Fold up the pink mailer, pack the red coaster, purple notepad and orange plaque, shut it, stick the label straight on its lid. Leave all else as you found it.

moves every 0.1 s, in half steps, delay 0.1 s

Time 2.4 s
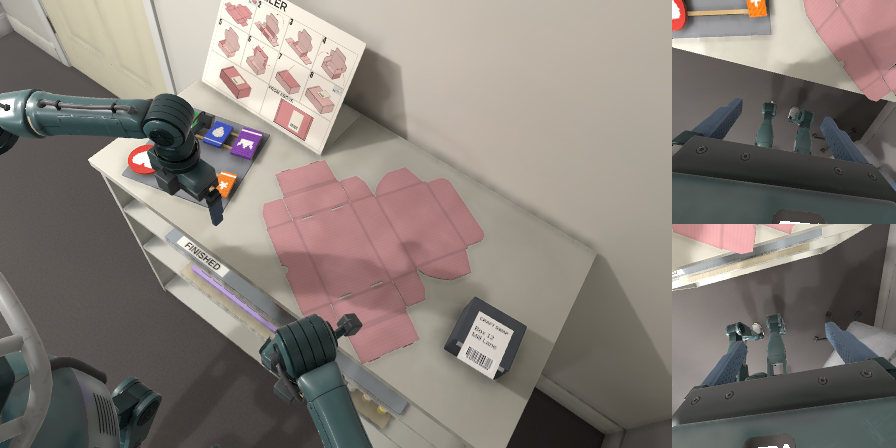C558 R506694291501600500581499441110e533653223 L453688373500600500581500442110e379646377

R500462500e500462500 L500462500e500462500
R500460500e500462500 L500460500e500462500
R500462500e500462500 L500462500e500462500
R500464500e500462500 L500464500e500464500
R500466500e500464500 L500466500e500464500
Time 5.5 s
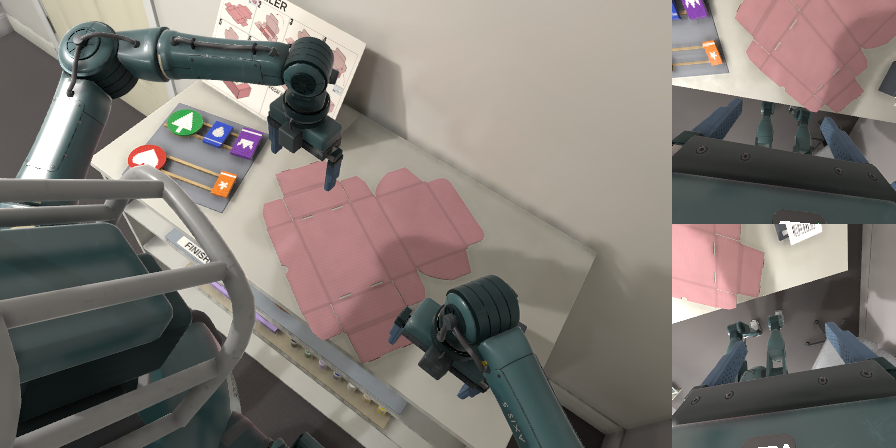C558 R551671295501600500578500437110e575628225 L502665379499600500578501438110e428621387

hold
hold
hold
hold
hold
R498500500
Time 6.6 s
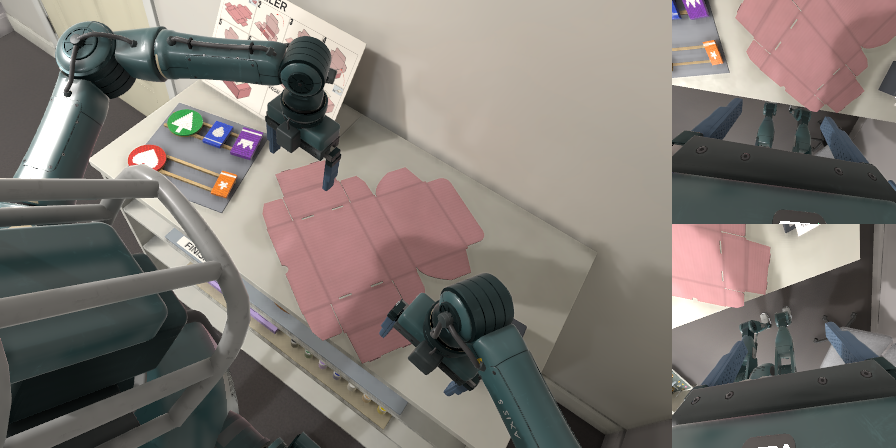C558 R547672297494600503573506432110e574629226 L501665379500600501578500438110e428621387

R455506528507528525500e500498504
R446504533506532532500e501496506
R440500538505536538500e503502508
R436496538503542542500e503506508
R433490543500548546500e503506510
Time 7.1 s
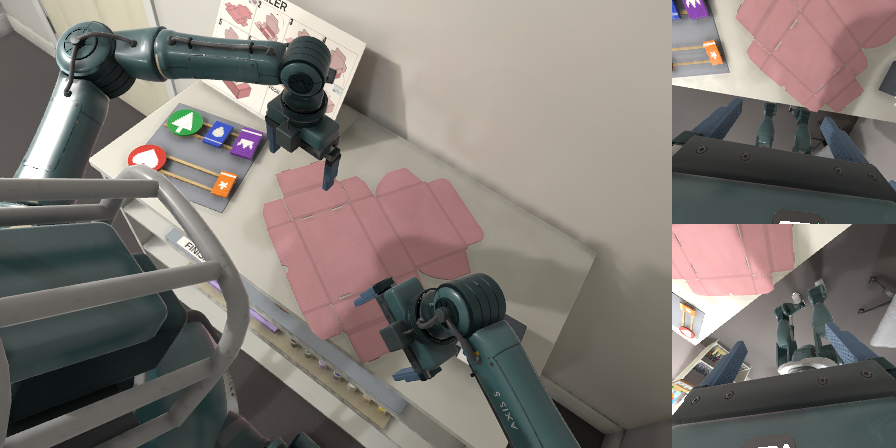C558 R531673307465592516539530413110e575629229 L501665379500600501578500438110e428621387

R431482547495552553500e503506512
R434476553491556560500e503508512
R439468558486562564500e503508512
R445462561478564569500e504508516
R454458566473568574500
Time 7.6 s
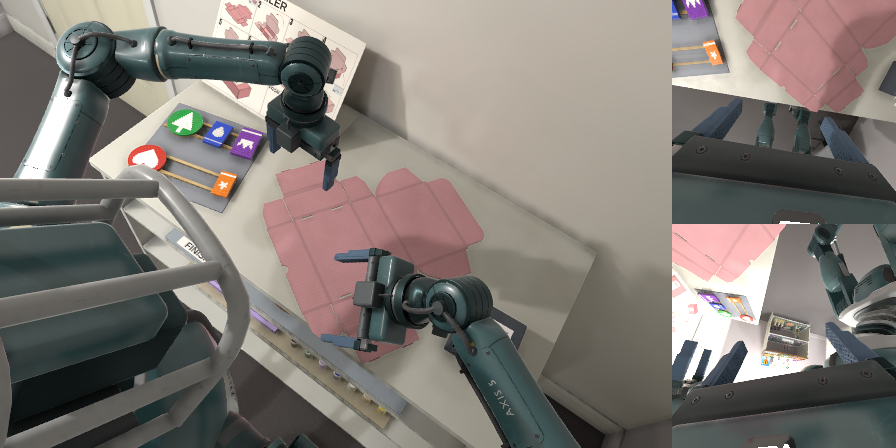C558 R513665322434565536471522407110e576631232 L501665379500600501578500438110e428621387

R469454570468570579500
R485454572462570585500
R503460576459570590500
R520468578455570592500
R538480576453570595500
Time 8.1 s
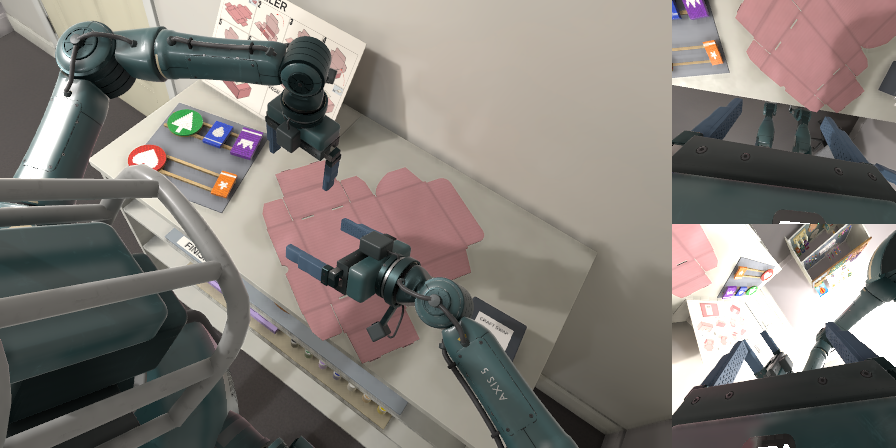C558 R510654342431527567431448450110e577634237 L501665379500600501578500438110e428621387

R556494574452572599500
R569512568452570599500
R580528562452570601500e504518520
R587542554454572600500e501512526
R589556549456574600500e504512530
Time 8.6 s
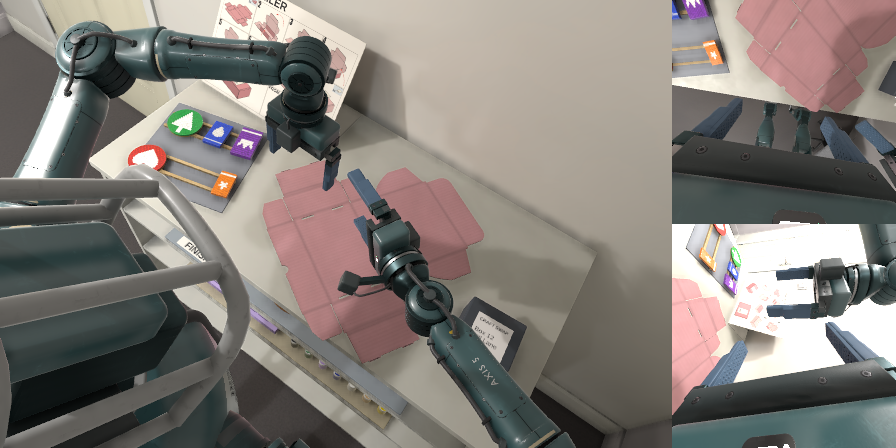C558 R527657359465514593490401511110e578637241 L501665379500600501578500438110e428621387

R584568544460572598500e501514542
R577580537464572595500e500514548
R564586528467572589500e499518553
R551590518468574585500e494520561
R539594505470574578500e491520560
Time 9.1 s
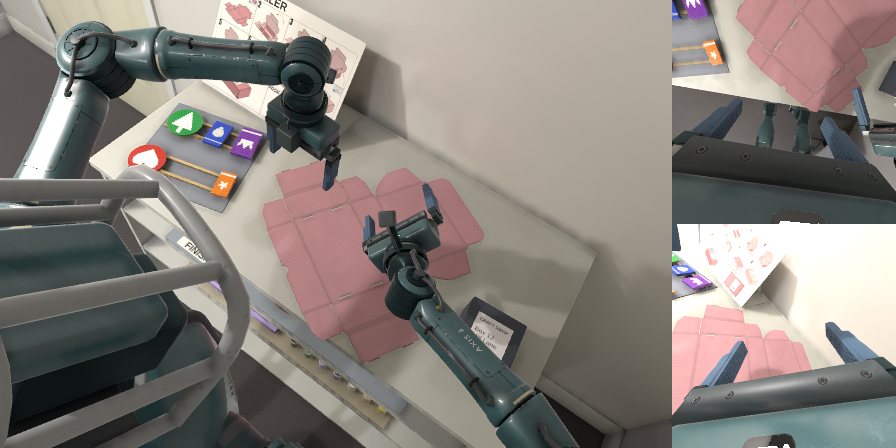C558 R547678369509537593581443515110e578641253 L501665379500600501578500438110e428622387

R526592495472572570500e491524554
R514590484474570564500e487524554
R503586475475568556500e488520548
R492580467474566548500e486520546
R485572462473562540500e483524544
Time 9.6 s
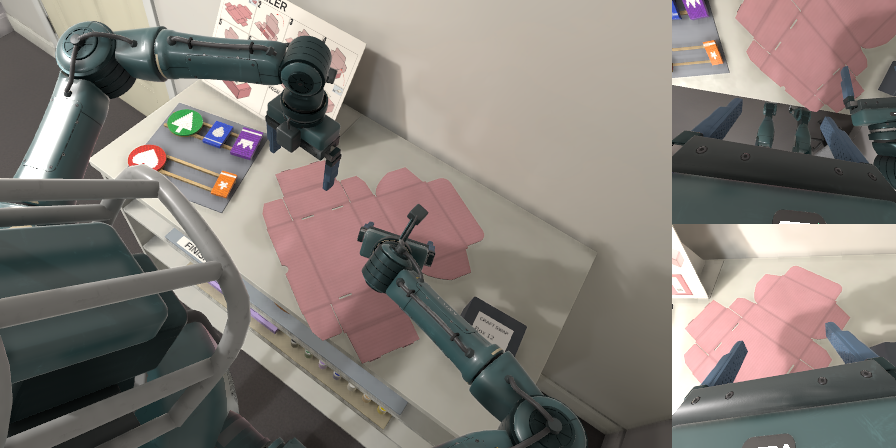C558 R552702365530571564592498460110e575647267 L501665379500600501578500438110e428621387

R481562460474558533500e485522538
R477552459477552527500e484520534
R475542461479546523500
R475534465480540519500
R478528469481534512500
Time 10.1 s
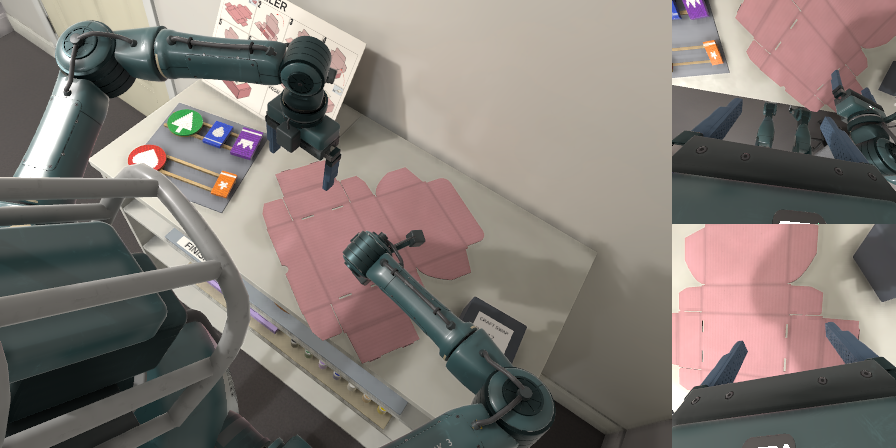C558 R546717355531590530559507420110e571654277 L501665379500600501578500438110e428621387

R478520472485526508500
R483514478489520507500
R488510483493514505500
R493506491494510503500
hold
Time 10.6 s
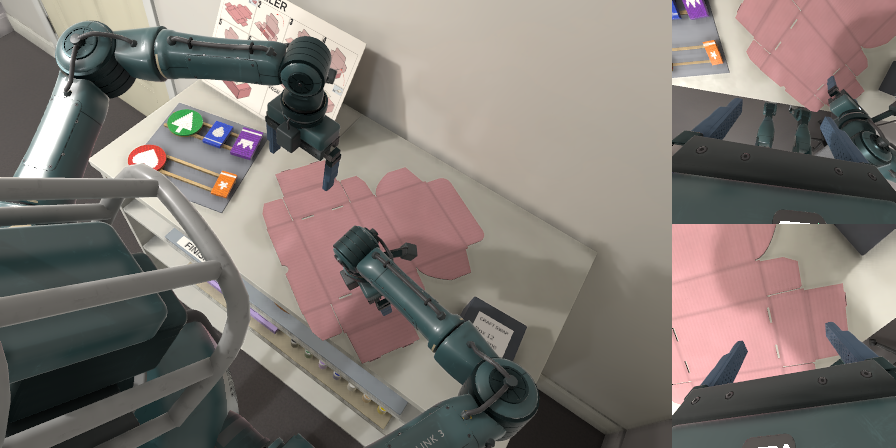C558 R542722348528595513541501409110e569657281 L501665379500600501578500438110e428621387

R500500500
hold
hold
R500500500500500500460 L503514510502516498460
R500500500500500500460 L509528521503530494460
R500500500500500500460 L511534525503534492460
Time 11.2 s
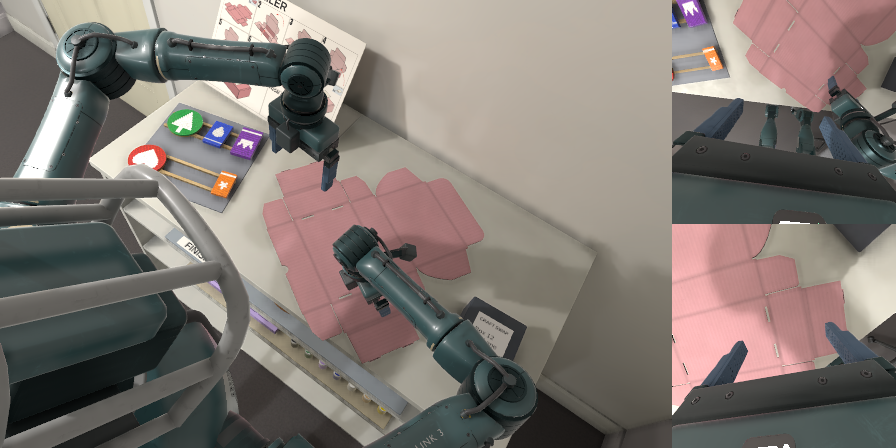C558 R542722348528595512540500408105e568657282 L502667380501600501573500431103e428622388

R500500500500500500460 L509534523505534493461
R500500500500500500460 L509532523505536493500
R500500500500500500460 L511532523503536494500
R500500500500500500460 L511532523503534492500
R500500500500500500460 L511534523505534491500
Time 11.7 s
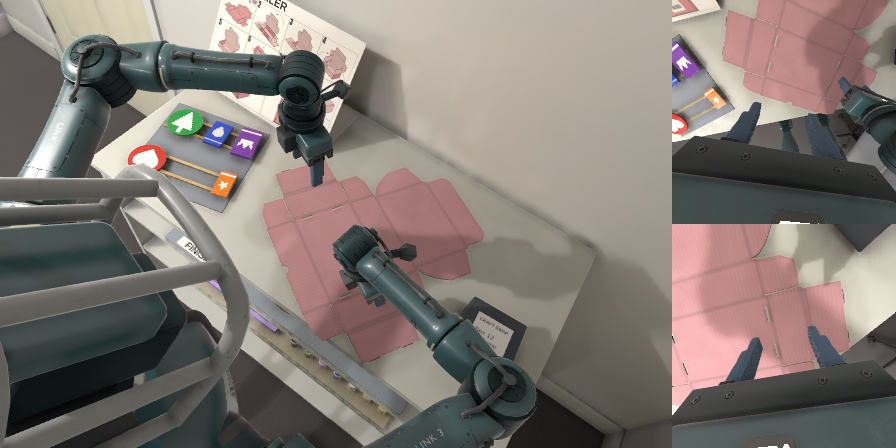C558 R542722348528595512540500408060e569657282 L505676387509600503546499411060e426629390

R500500500500500500460 L509534523505536493500
R500500500500500500460 L509532523505536493500e495518505
R500500500500500500463 L511532525505534491500e488514503
L511532523503534492500
L509532521503536494500
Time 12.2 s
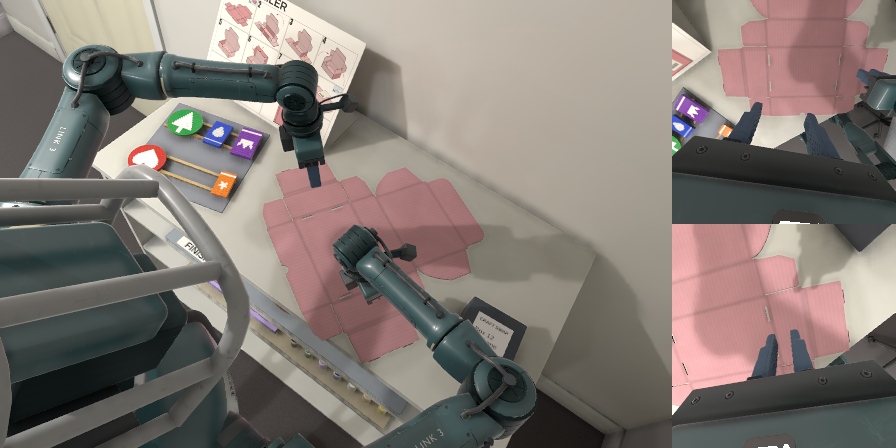C558 R542722348528595512540500408015e569658282 L508685393517599503514501401060e424635391

L509532523505536493500
L509532523505534493500
L511532521503534492500
L511532521503536492500
L509532523505536493500
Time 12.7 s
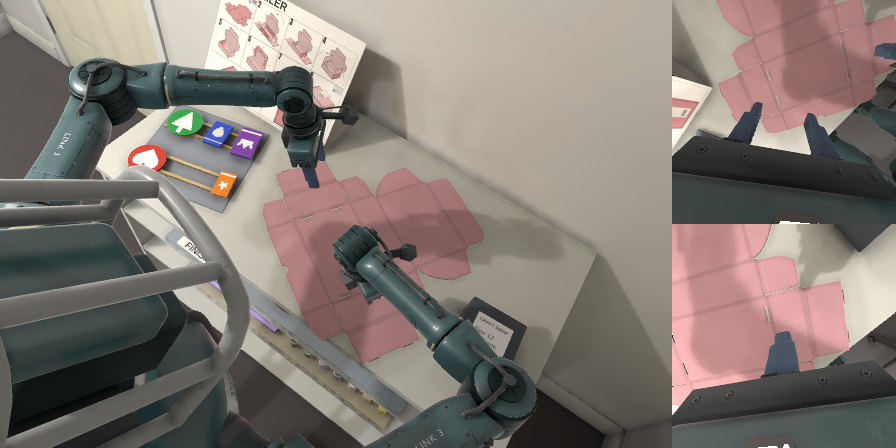C558 R542722348528595512540500408000e569658282 L510694399524597499481504402060e423642392

L509534523505534493500
L511534521505534491500
L511532521505536491500
L511530521505536493500e510514499
L509532521505536493500
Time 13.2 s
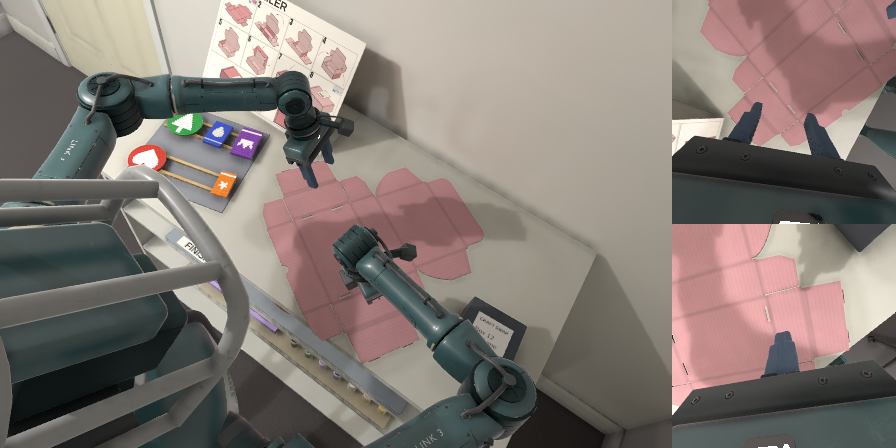C558 R542722348528595512540500408000e569658282 L513703405529595494450510414060e423649393

L509532521503534492500
L509534521503534492500
L509532521505536493500
L509532521505536493500
L509532521505536491500
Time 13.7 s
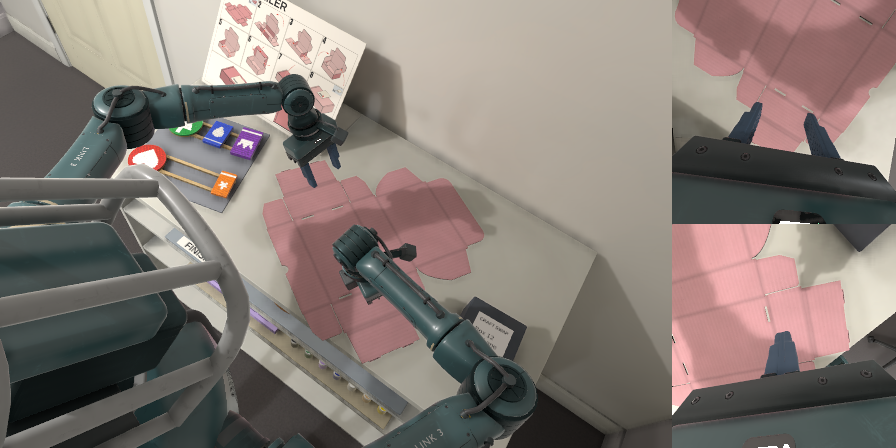C558 R542722348528595512540500408000e569658282 L515712411532594487425517436060e427654392

L509534521505536491500
L509530521505532493500
L505518511504520498500
hold
hold
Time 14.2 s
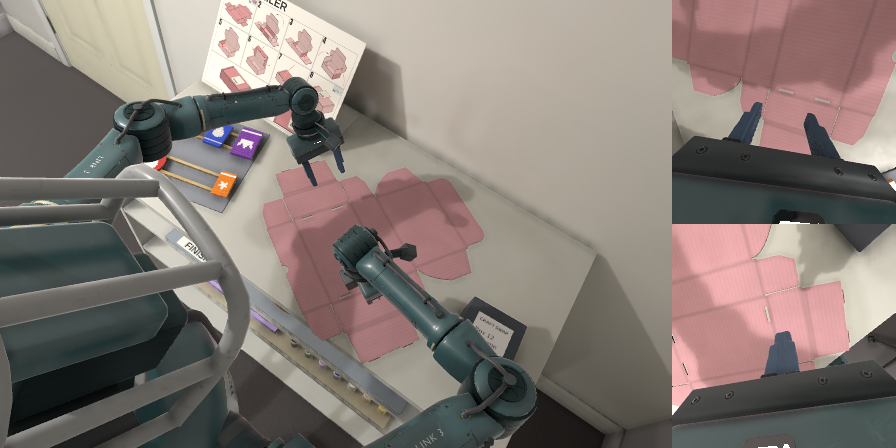C558 R542722348528595512540500408000e569657282 L517719415533593481412523458060e434660389

hold
hold
R502526498 L500528498
R505554493e500518496 L498556496498500502500
R507568491 L498572496497500504500
R507568491 L500572498e523526487
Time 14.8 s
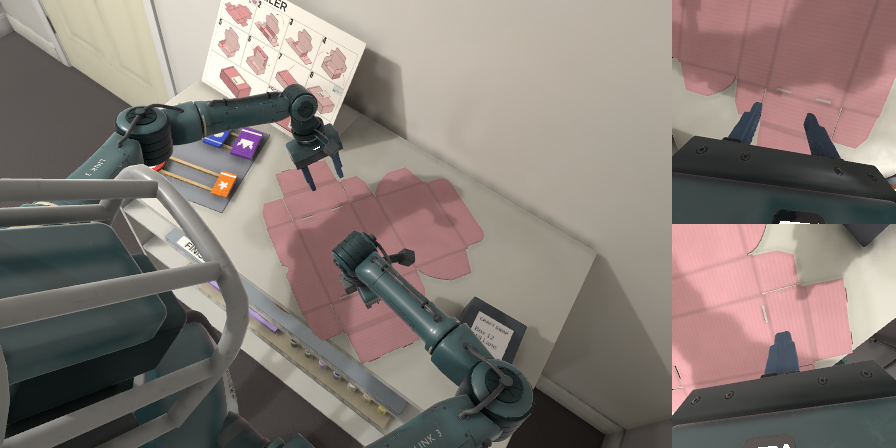C558 R542728347528595512540500408000e568660281 L517725415532593481412522458060e435663388

R503552494 L500556498500500502500
R502536498 L500536500
R500528500 L500528500
R500524500 L500526500
R500516500 L500516500
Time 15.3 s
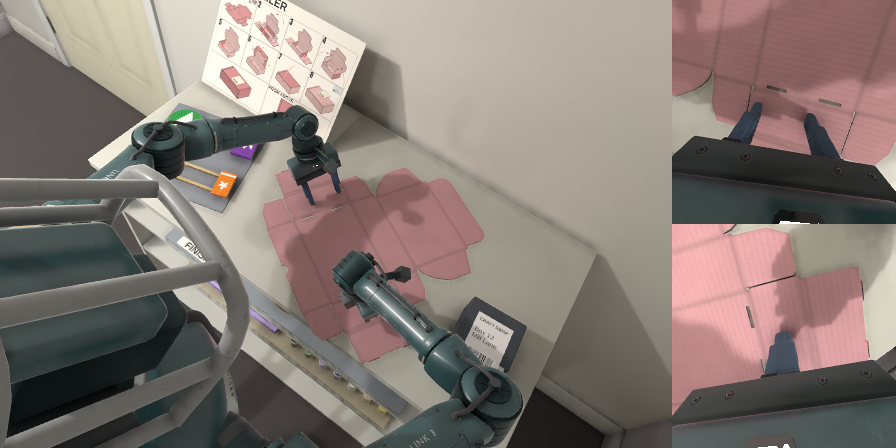C558 R543741346528595512540500408000e567666281 L517739414530593480412520458060e439669385

R500516500500498500500 L498514498
R502516500498494500500 L493514491498496500500
R506516497498490502500 L484512482498490500500
R510516497500486502500 L474514469498486502500
R513516494500484500500 L469516462498484502500
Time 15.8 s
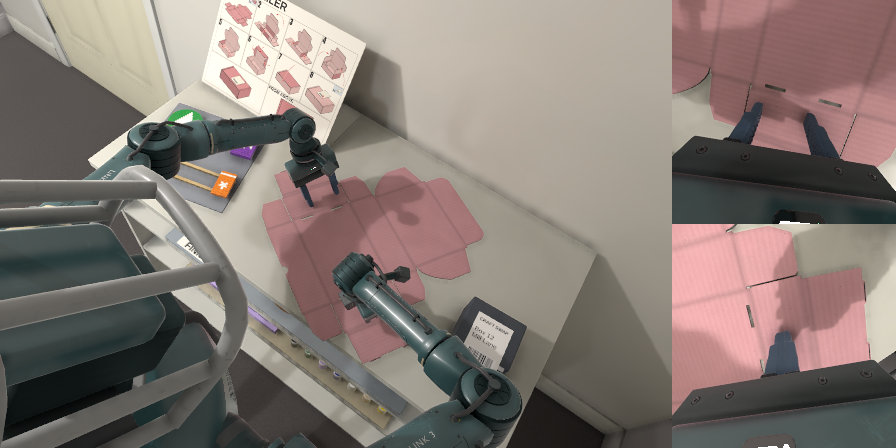C558 R543741346528595514543500410000e568666280 L515739414532593482413521455059e436669387

R517516494498482500500 L468516456496482500500
R519516494498482500500 L464516450496480500500
R519516494498480500500 L461516446496480500500
R521516491498478500500e510492483 L459516445496478502500e440492507
R521516491500478500500 L457516447496478502500e446490505
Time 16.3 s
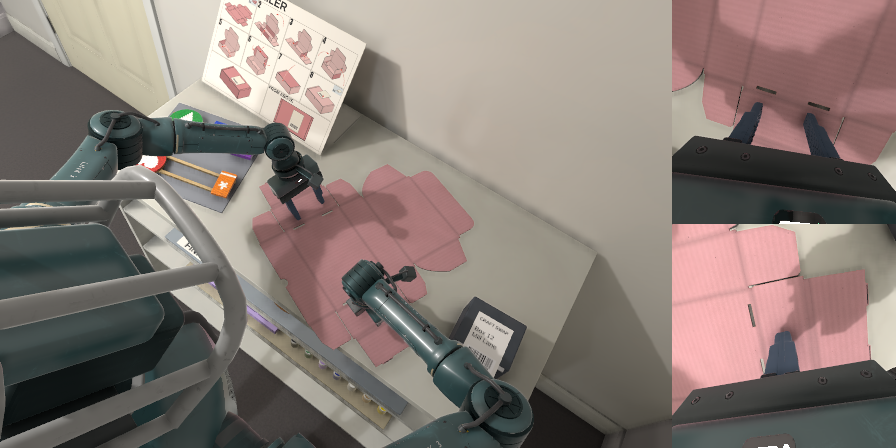C558 R546741345525595518558501419000e570665276 L507739404535593488422522441059e419667391

R521516489500478498500 L457516449496478502500e446494501
R521516489498480498500 L458516451496478502500e454496500
R521518489498480498500 L458516453496480502500
R521518489498482498500 L460516457496482502500
R521518489496484499500 L463516462496482502500
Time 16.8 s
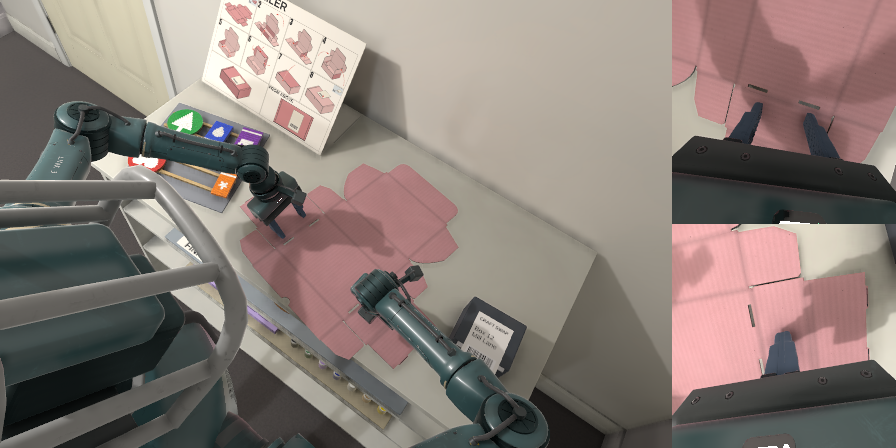C558 R549741344520595524574501433000e573662270 L497739393537593495436521426059e406665391

R521518489496488499500 L466516466499486504500
R519518490498490498500 L470516471499488504500
L480516482
L487516492
hold
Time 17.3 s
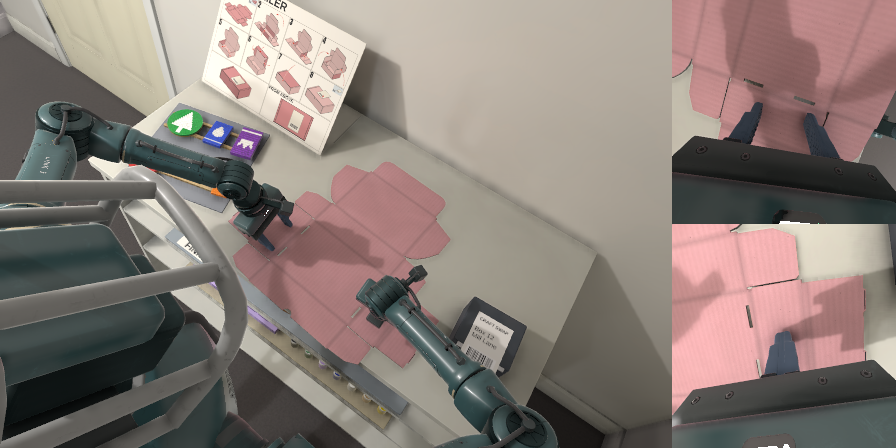C558 R551741343517595527581502442000e574661267 L491739386538593498446521419059e400665391

hold
R507492489 L495492493
R498472484498502496500 L505474489499502506500
R461466481505502493500 L543472487495506507500
R428478471509504491500 L574488479489508509500
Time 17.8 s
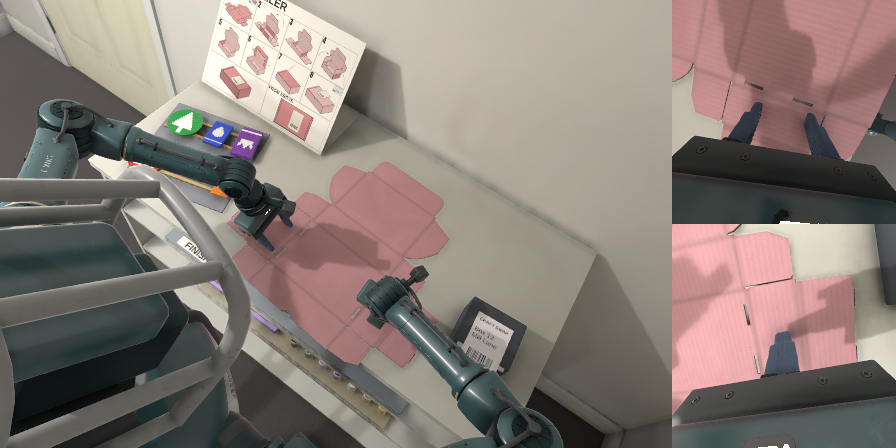C558 R550737341519595526581500441000e575660266 L492736384535594497444518419060e400664391

R413492467511504489500e491514523 L588504477487510510500e605506501
R411498467513504488500e484522534 L588510477487510510500
R411500467515504488500e477532541 L582510480487508510500
R411502465513506488500e468540552 L572510481489508507500
R411504469513506490500 L545516488493506505500
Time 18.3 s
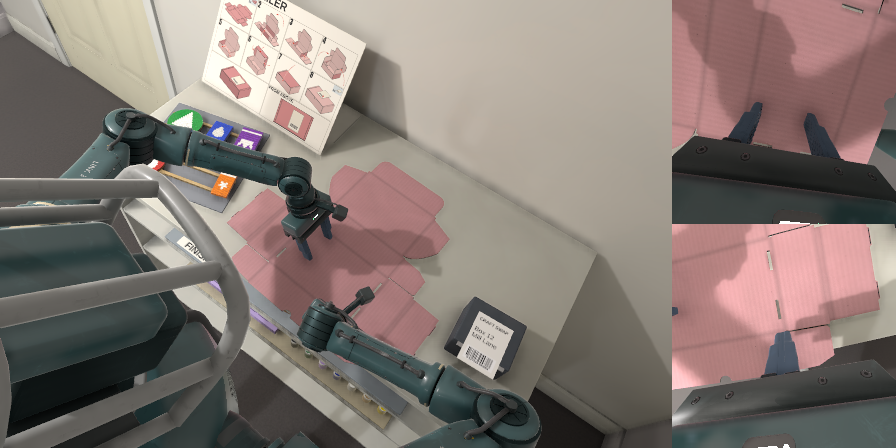C558 R526735332530588536578500438000e571665272 L515737378525595482436503423060e426666390

R410510473515504488500 L520524496
R416526490518502486500 L504526500
R428544507518500486500 L500526500
R465548523513500490500e448538535 L500520502
R500542532505500495500
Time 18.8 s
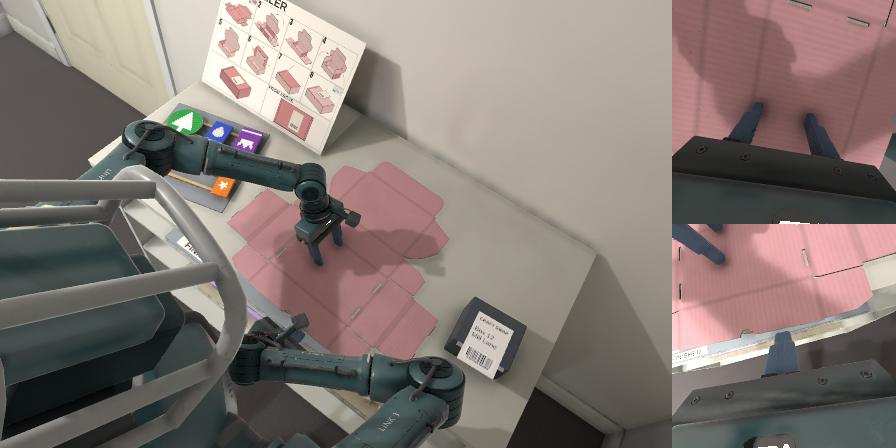C558 R504742329540578548577500436000e555681289 L520741377524595480435500424059e434669387

R515526526
R512508515
R509492509500500500500
R507482507
R507474509
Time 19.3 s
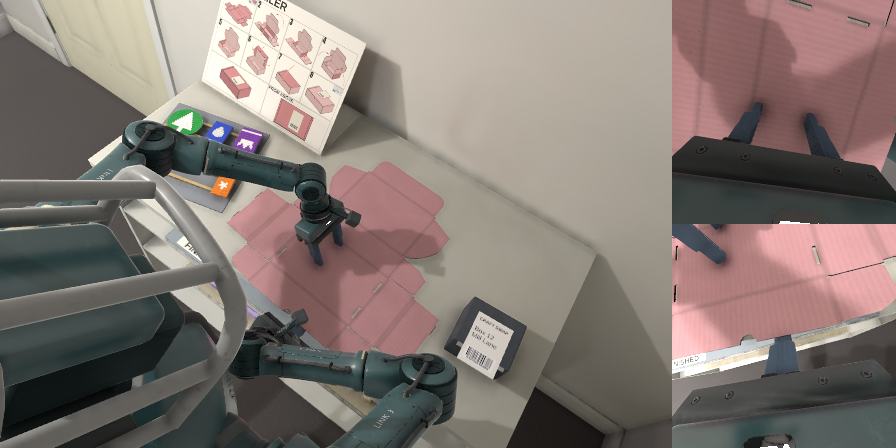C558 R506745333542577549576500435000e553682290 L520741377524595480435500424060e435669387

R507470509
R510466513e511476507
R512464517
R515464520
R519466524
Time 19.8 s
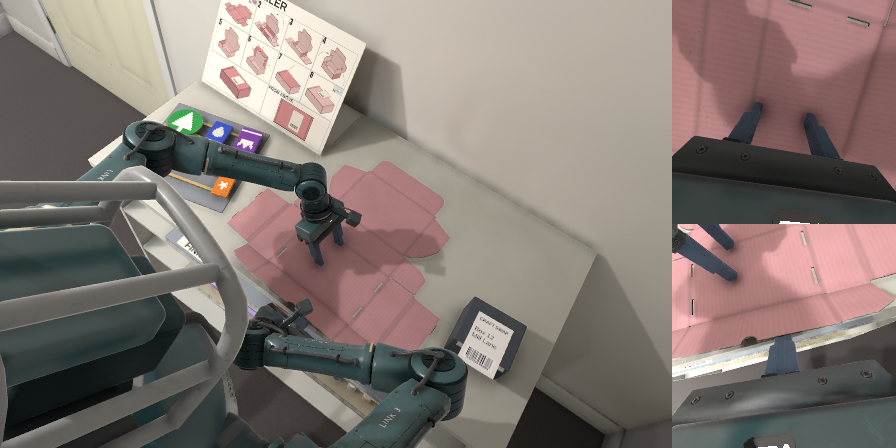C558 R508737335542577549576500435000e555678291 L520741377524595480435500424060e435669387

R519472526
R522478528
R524482529
R528486533e512474499
R529494535
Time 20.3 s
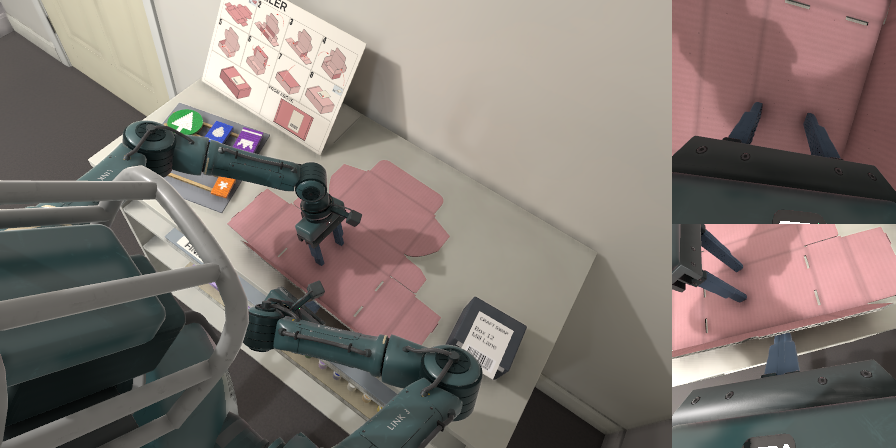C558 R514731342541577549576500436000e559671290 L520741378524595480436500423059e435669387

R531500534
R528506533
R526512531500500500500
R524516527
R521516522
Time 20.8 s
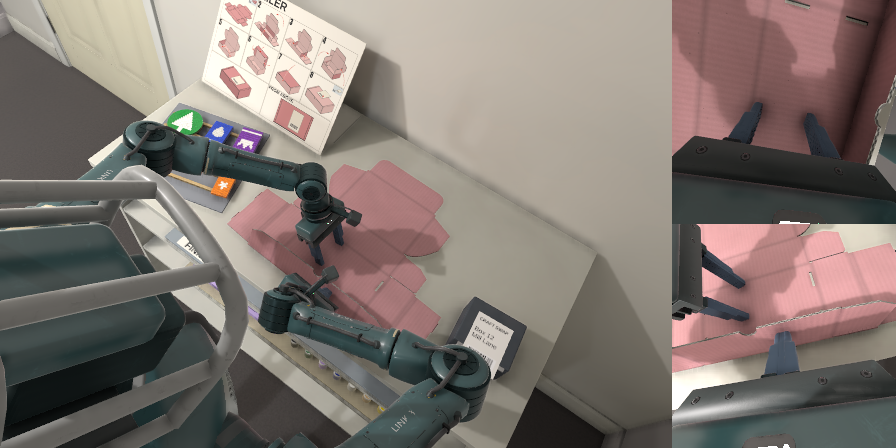C558 R520732350542577549576500436000e560670289 L520741378524595480436500423059e435669387

hold
R506504501
R499496480496500502500
R498492456493502507500e518490482
R503496429489500511500e530488462
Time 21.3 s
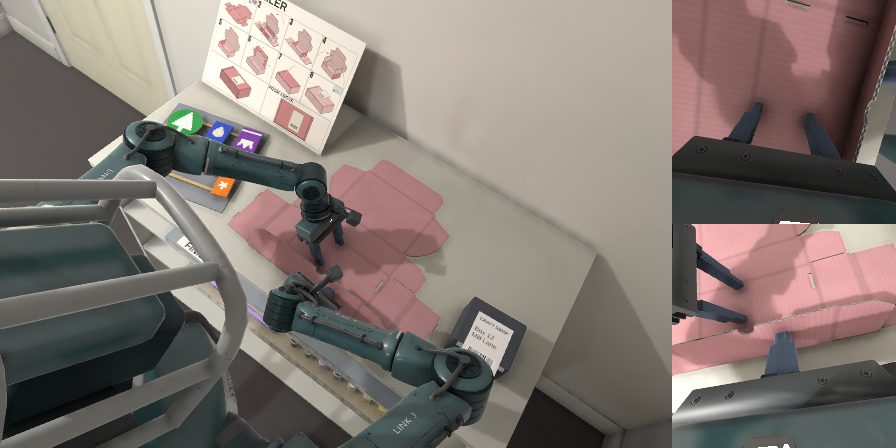C558 R520732348540578548577500436000e561670288 L520741378525595480436500423059e435669387

R511502414486498516500e541490438
R524514416485498522500e548490415
R533522423485498526500e548484401
R535522439485498528500e542478402
R534518453486496530500e533472407
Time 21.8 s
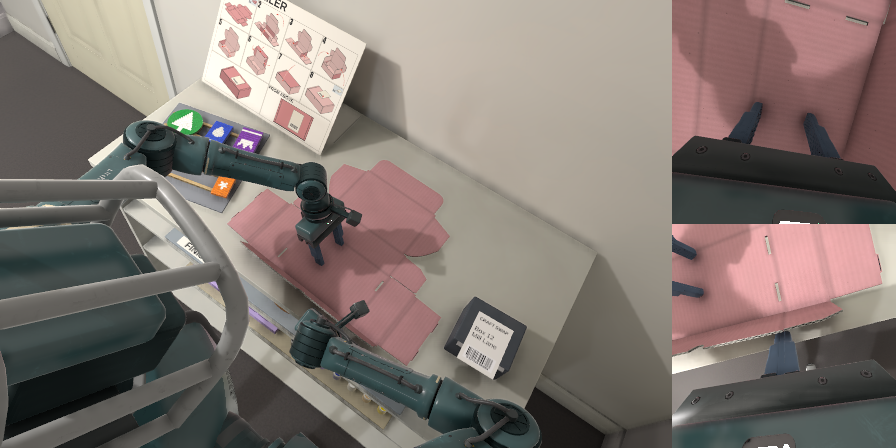C558 R525735327524589539577507437000e572667270 L520741378524595480436500423059e435669387

R534514466486496530500
R531510474487496526500
R519504488494498515500
hold
hold
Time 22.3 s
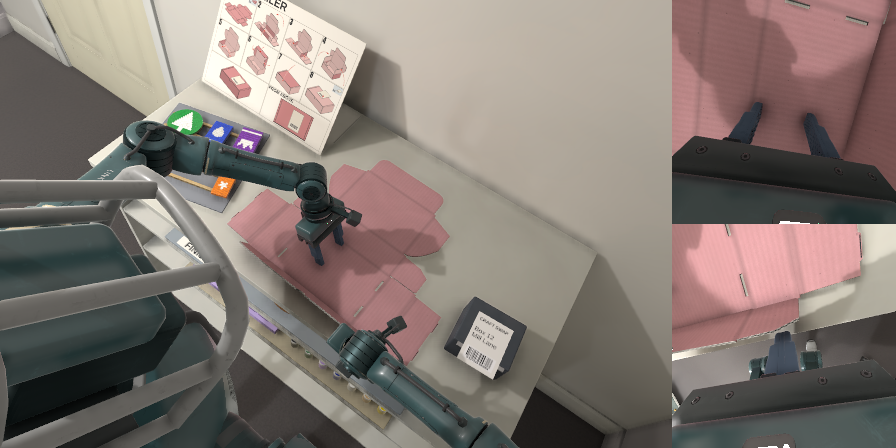C558 R532737319504595531577517438000e578661251 L520741378524595480436500423059e435669387

R500502500498500500500
hold
R517496510500498500500
R543484525500496500500
R553478536500496500500
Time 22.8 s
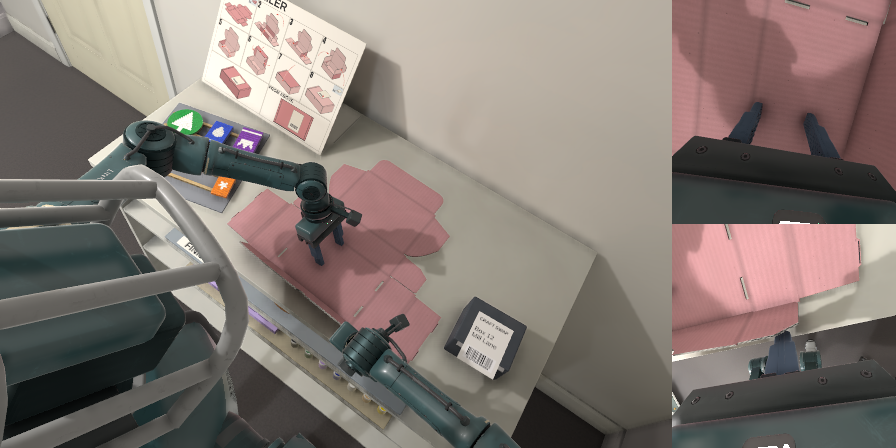C558 R534737320503595530577517439000e578660250 L520741378524595480436500423059e435669387

R543478541
R524478549
R511480557e497484543
R496484561
R481490559
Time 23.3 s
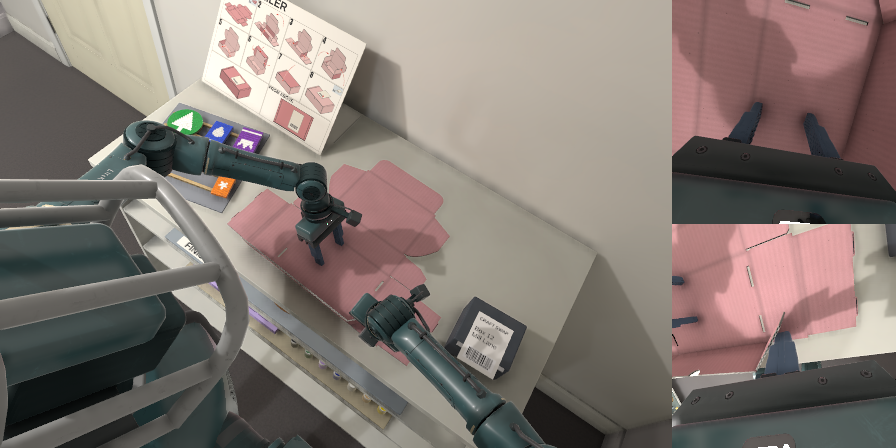C558 R542731333503595530578517440000e578656255 L520741378524595480436500423059e435669387

R468496552
R461504543
R456510532
R450516518e483512542
R446522505e484512536
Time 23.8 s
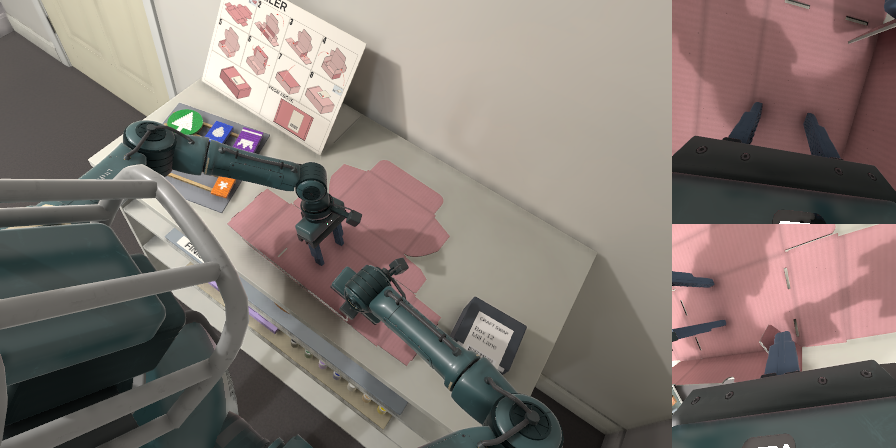C558 R532731344503595530578516440000e574657270 L520741378524595480436500423059e435669387

R449526492
R462520489
R481512492
R508498503
R536482512
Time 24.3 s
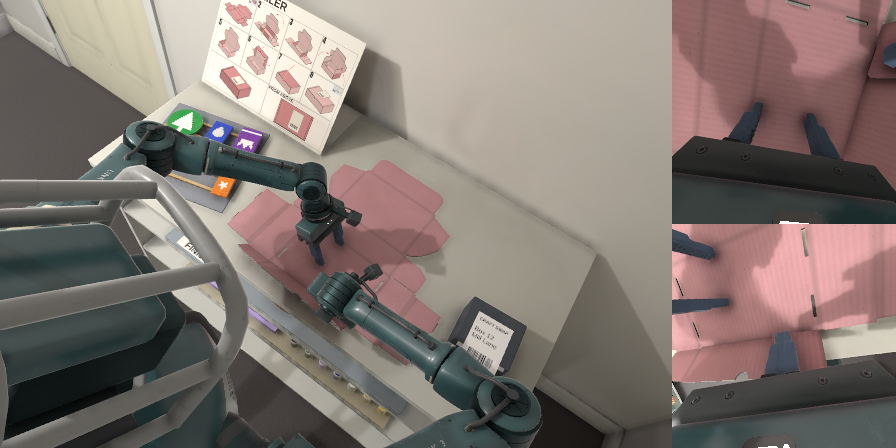C558 R523735343503595531578517440000e571661276 L520741378524595480436500424059e435669387

R561478523
R583486532
R595494534496500500500
R601502532490500501500e503486496
R600508528484500502500e497488510
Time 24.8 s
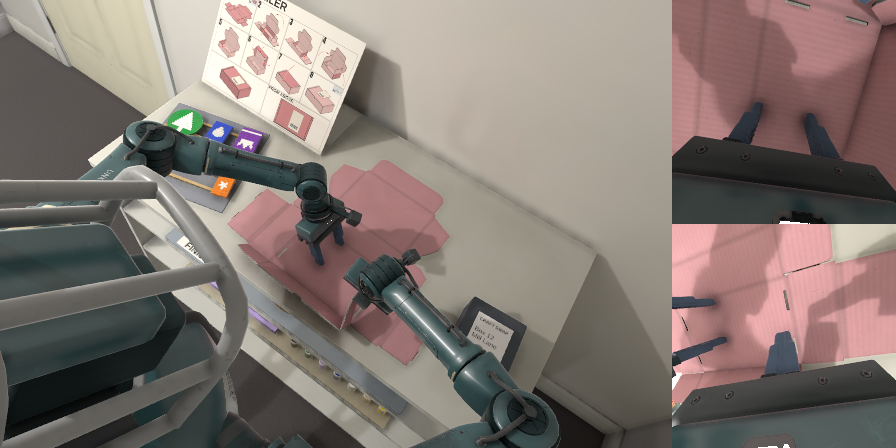C558 R546732350503596527578515439000e573656271 L520741378524595480436500424059e435669387

R600512524478500503500e489498528
R601516520476500503500e484504536
R599518520474498503500
R589520517476498501500
R564524514484500500500
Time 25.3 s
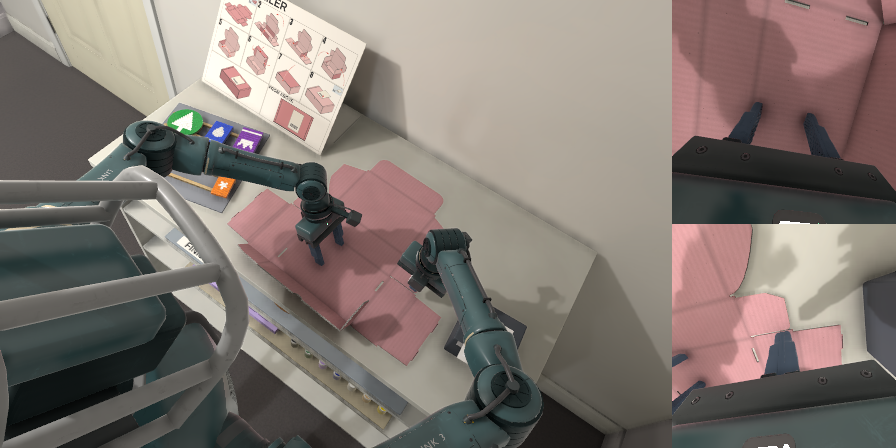C558 R570735355500600507578504438000e570657279 L520741378524595480436500424059e435669387

R539530507490500499500
R519534504
R506530501
hold
hold
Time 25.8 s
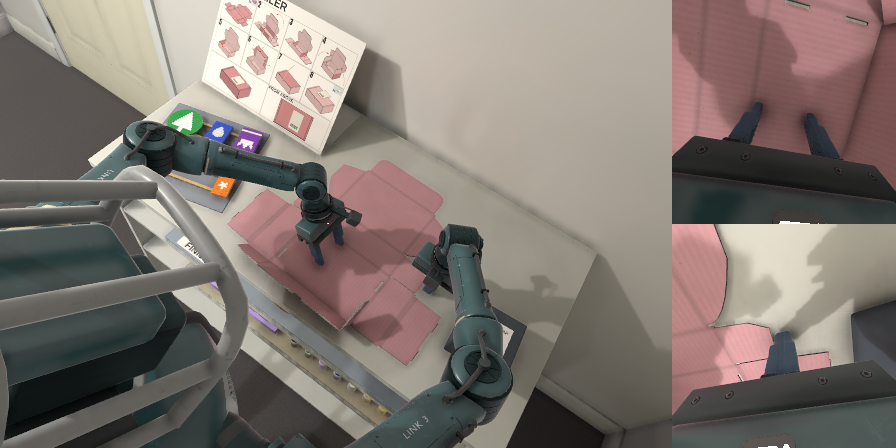C558 R577743356500600500578500438000e564663287 L520741378524595480436500424059e435669387

hold
R502502502
R500502502
R493500507
R487498512
R489500511
R493500507
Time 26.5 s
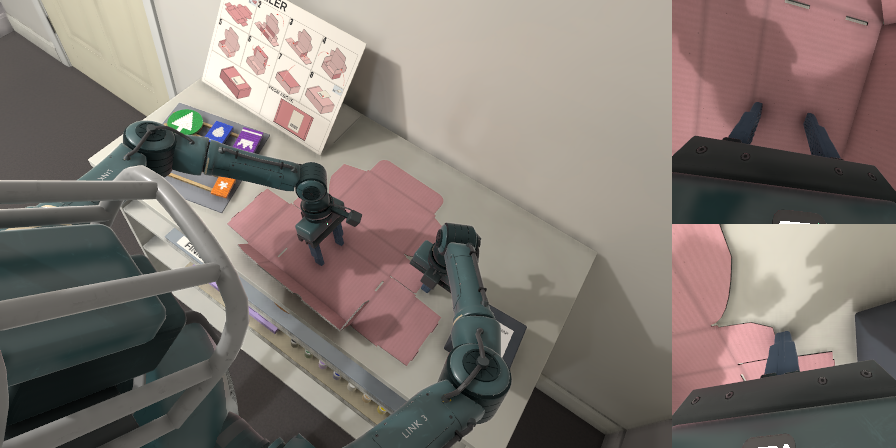C558 R576742357500600500578500438000e564663288 L520741378524595480436500424059e435669387

R493492507
R493484507500500502500
R491476509
R489472509
R489470509
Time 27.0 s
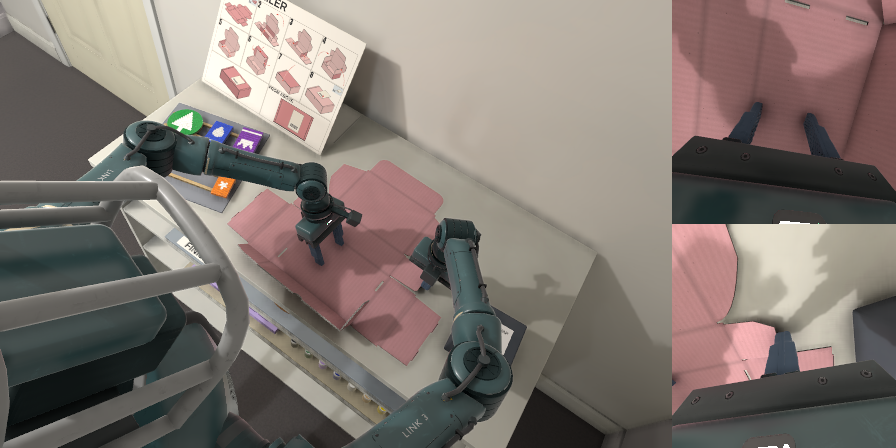C558 R574738358500600500578500438000e564660288 L520741378524595480436500424059e435669387

R493470509
R487472512e499478506
R484474514
R480478517
R478482519
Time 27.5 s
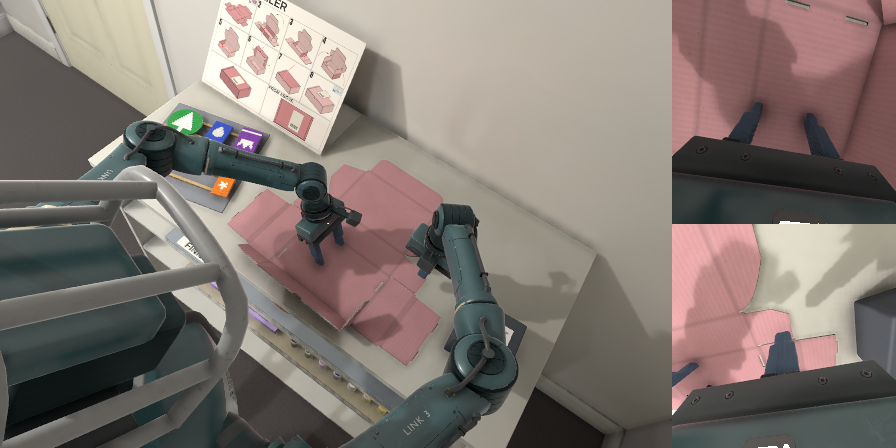C558 R571731361500600500578500438000e564656289 L520741378524595480436500424059e435669387

R471488526506500501500
R464494531512500500500
R462502531514500500500
R464508531514500502500
R464516531516500502500
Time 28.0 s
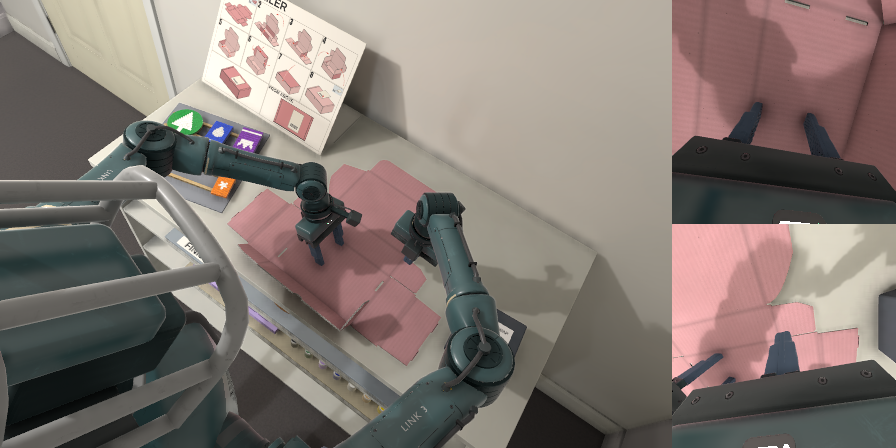C558 R563728368500600507578505438000e562655291 L520741378524595480436500424059e435669387

R464520531516500500500
R465526529514500500500e493512507
R469534528514500502500e491516509 L494516497500500502500
R474544521 L492492497500498502500
R484546514 L486466498500492504500
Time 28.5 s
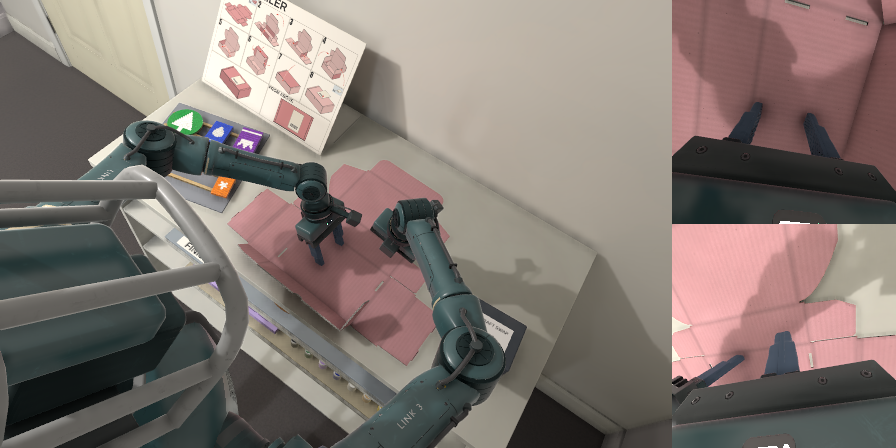C558 R552735376498597522578515439000e560661293 L520741377524595480436500423060e434669387

R491528507 L482444502500478502500
R496506500502498498500 L472442503500468504460
R495488495502486498500 L464452501499462504460
R491476491500472498500 L459464495499462504460e455470514
R486470488498466496500 L452476490498462502460
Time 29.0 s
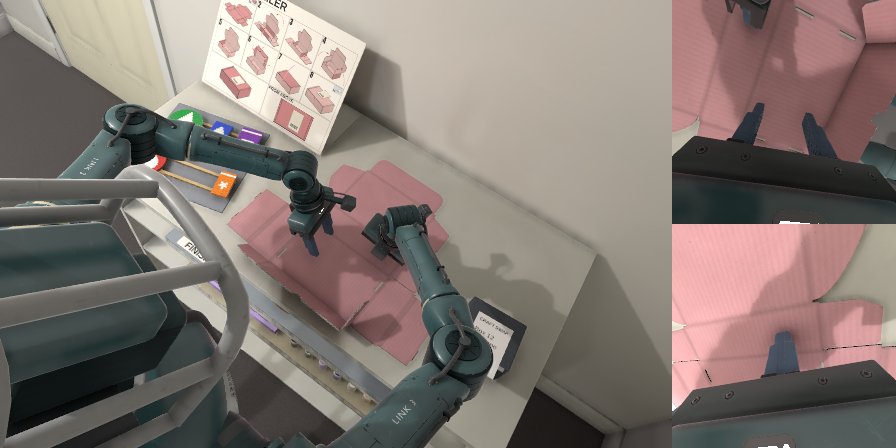C558 R550739377498597523581515443000e559662294 L514729378525596485454498411050e427663391

R484468486498464496500 L448484486496462500460
R486472486500464496500 L446492485494462501500
R486476488500464496540 L445494483496462500500
R484480488500464496540 L445494483496462500500
R482484486502464498540e509484493 L443494483496462500500
